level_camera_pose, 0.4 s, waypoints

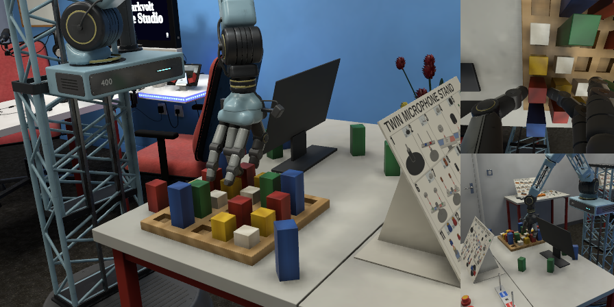R 9 417 1186, -2 100 0, -62 -1 -79, 35, tips 0 -30 176, 30 105 172, 0 29 178, -30 95 177. Camera 1302, -2 31 95, 100 7 0
R502604546498600500438499421035t500500500i500500500m500500500r500500500

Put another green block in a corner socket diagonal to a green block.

R502603546498600500438499421039t500498500i500512491m500503500r500517490
